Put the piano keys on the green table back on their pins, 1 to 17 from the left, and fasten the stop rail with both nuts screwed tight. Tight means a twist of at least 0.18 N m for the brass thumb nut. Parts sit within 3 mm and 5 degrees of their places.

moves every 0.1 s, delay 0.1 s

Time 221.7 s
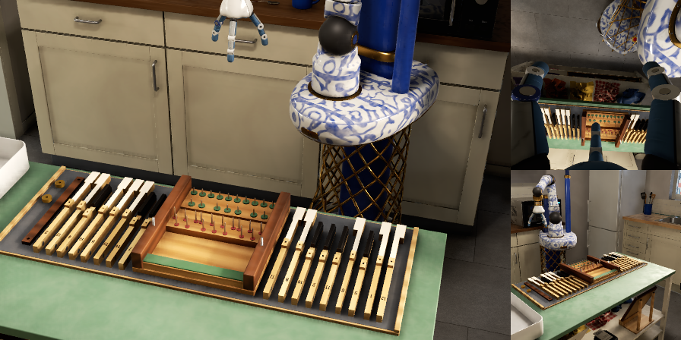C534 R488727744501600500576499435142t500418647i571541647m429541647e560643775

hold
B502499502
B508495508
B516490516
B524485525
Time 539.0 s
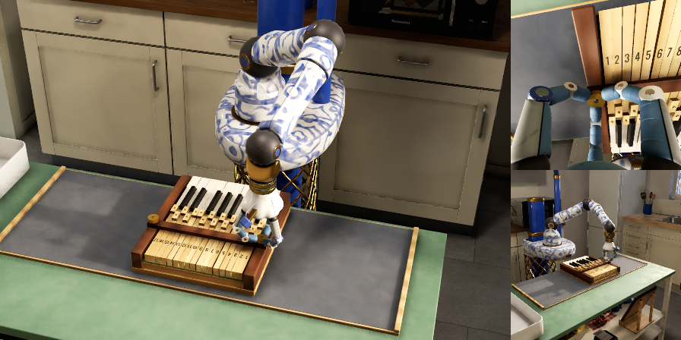C534 R504781596501600501449500586020t500483632i516508631m484510632e540687662

R500500501500523500500
R500499502500522500500
R500499501500523500500t500511492i480495486m515488487
R501500501500523500500e507507500
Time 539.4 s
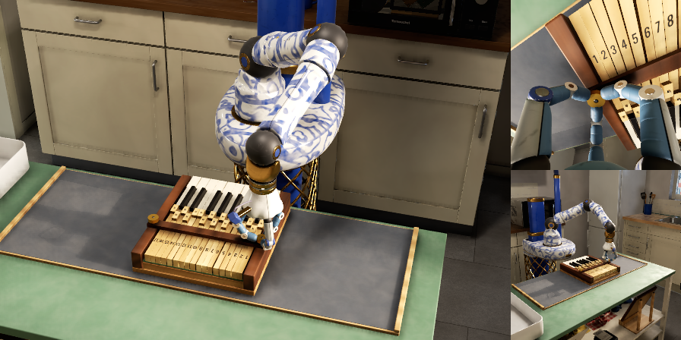C534 R504781596500600501479499598020t500483632i517506631m485511632e541688662

R501500501500523500500
R501500501500522500500i479497486m514487487
R501500501500517500500
R501500501500512500500i478500486m513485487
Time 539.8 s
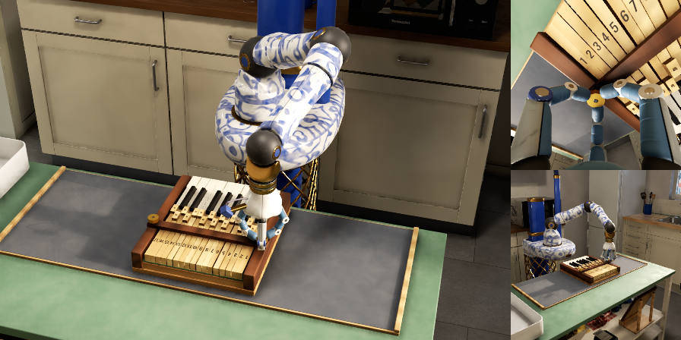C534 R504781597500600501510499600020t500483631i518504631m486512632e543691662

R501500501500508500500
R501500501500508500500i477501486m513484487
R501500501500508500500
R501500501500508500500i476502485m513483486
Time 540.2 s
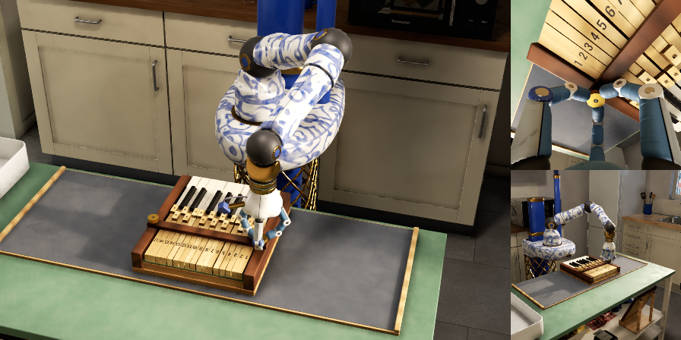C534 R504781597500600501522499598020t500483631i518504631m486512632e544691662

R500500500500498500500
hold
Ri476503485m512482486
hold
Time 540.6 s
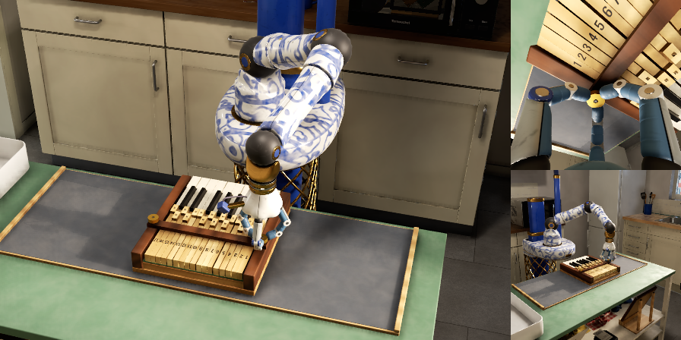C534 R503781597500600501521499598020t500483631i517505631m485512632e543691661

hold
Rt500507496i485500492m510491493
Rt500501499i497500499m502498499
Rt500499500i501500500m499500500
Rt500498500i501501500m498501500
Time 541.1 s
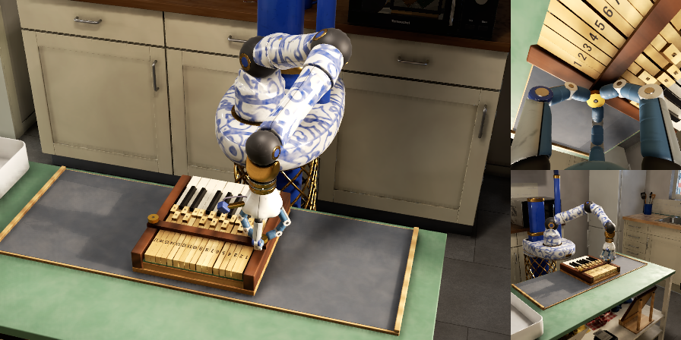C534 R504781597500600501521499598021t500482632i518505632m485512632e543691662

Rt500498500i502502500m498501500
Rt500497500i502502500m497501500
Rt500492500i506506500m493503500
Ri505507501m493502501
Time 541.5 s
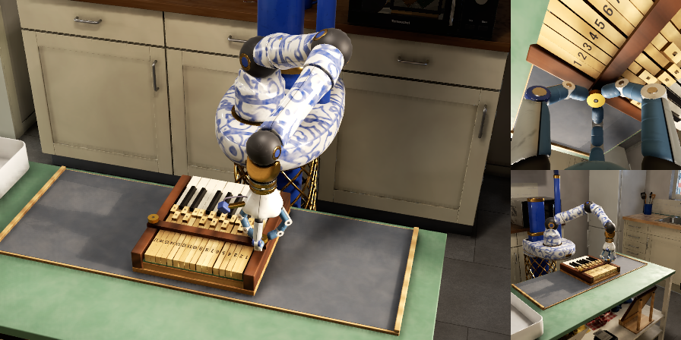C534 R504781597500600501522499598029t500478632i521507632m481514632e544691662

Rt500495501m495501501
Rt500498501
Ri500502500m499499500
Ri500501500
R500496500
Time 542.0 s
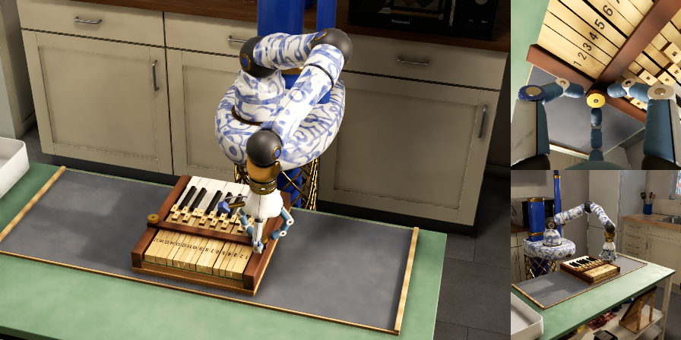C534 R504781597500600501522499598039t500472633i524514632m476514633e544691662

R500487501
R500476502t500496500i504502500m496502500
R502463506t500493504i508505506m491505506
R504455513t500488511i512508513m487507513
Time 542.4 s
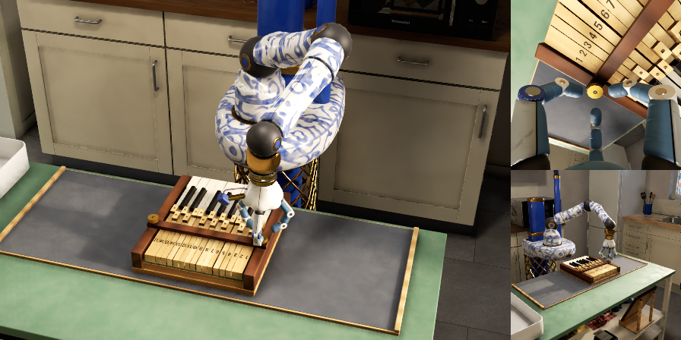C534 R504772597500600501522499598047t500469634i528515634m473516634e544686665

R506452524t500483513i511507511m489506511e508471527
R509455532t500482509i515509508m485509508e511471533
R511461537t500485503i514508503m486508503
R511468538
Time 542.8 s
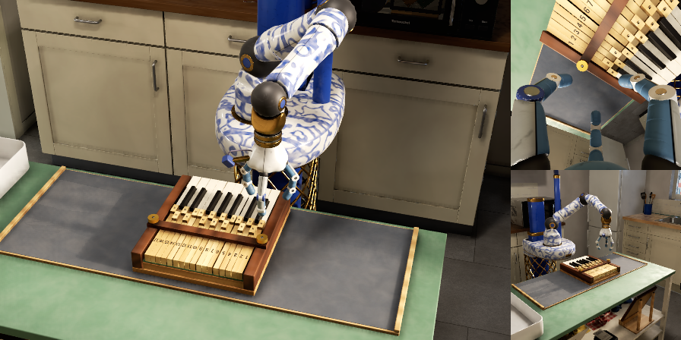C534 R508754609500600500522500598088t500448647i545526647m455526647e547673678

R509474535
R508479528t500497500
R506485520
R504491513
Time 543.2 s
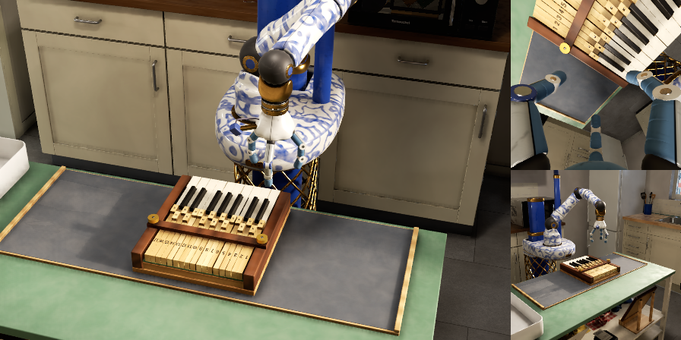C534 R511745621500600500521500598099t500443646i550529647m450529647e549665691

R502496506
hold
hold
hold
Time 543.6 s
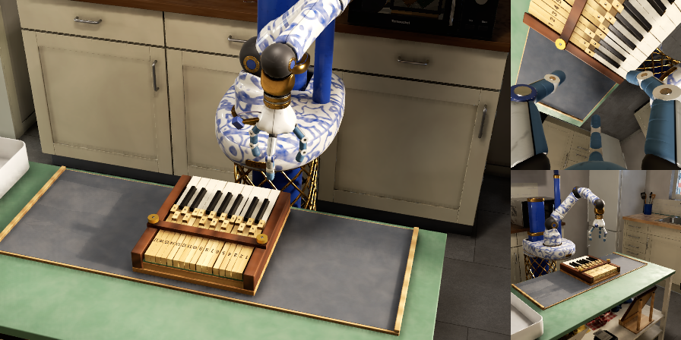C534 R511744623500600501521499598100t500442647i550529647m450529647e549665692

hold
hold
hold
hold
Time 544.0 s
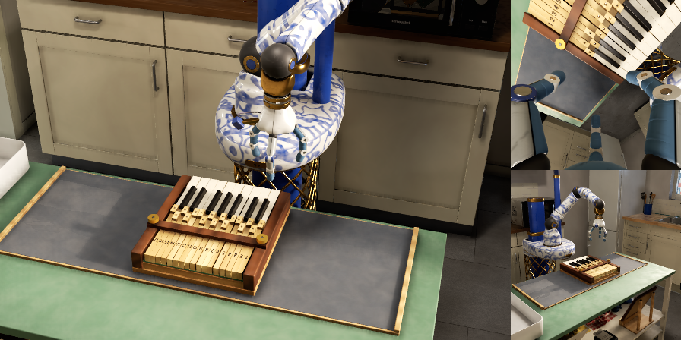C534 R511744623500600501521499598100t500442647i550529647m450529647e549665692

hold
hold
hold
hold
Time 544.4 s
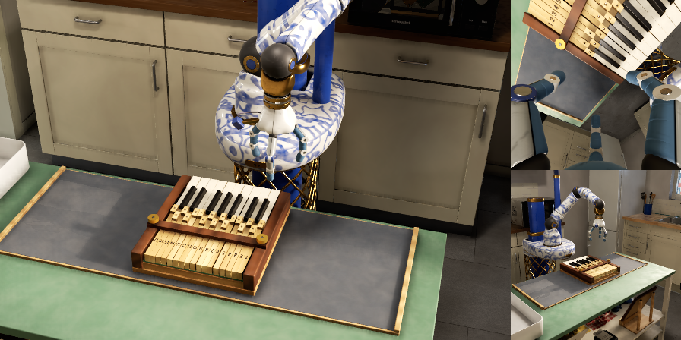C534 R511744623500600501521499598100t500442647i550529647m450529647e549665692

done
